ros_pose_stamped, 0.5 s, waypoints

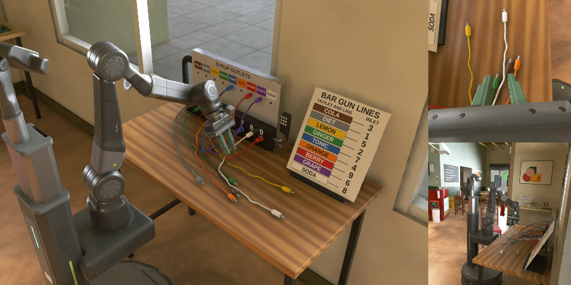R 447 -239 170, 5 -49 -87, -100 -10 0, 27. Base. Camera -513 -1095 1061, 59 58 -56, 70 -72 0
pose: {position: {x: 0.4467, y: -0.2388, z: 0.1700}, orientation: {x: 0.716, y: -0.650, z: 0.189, w: 0.171}}
gripper: {position: 0.0274}
base: {forward: 0.0000, left: 0.0000, turn_left: 0.000}

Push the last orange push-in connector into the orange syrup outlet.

pose: {position: {x: 0.3988, y: -0.2884, z: 0.0807}, orientation: {x: 0.606, y: -0.752, z: 0.162, w: 0.201}}
base: {forward: 0.0001, left: 0.0000, turn_left: 0.000}
